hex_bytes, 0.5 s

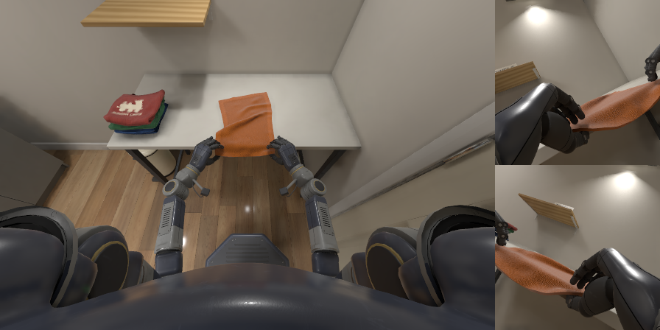R 97 574 407, -51 55 66, -18 -82 55, 16, tips 15 28 125, 21 58 125, 4 59 125, -12 60 122, -27 90 109. L -116 573 405, 51 55 66, -18 82 -54, 17, tips 15 -27 124, 21 -59 126, 4 -58 126, -12 -60 122, -27 -89 109. Base. Head 0 60. Camera 585, 0 87 50, 100 0 0

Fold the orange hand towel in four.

7FB7C0800800800800FFF8038698018007A080380079F802801799804800800800801832800800800800FFF8027B880180187C7F980086F80380186F7F7800800800800800800800800
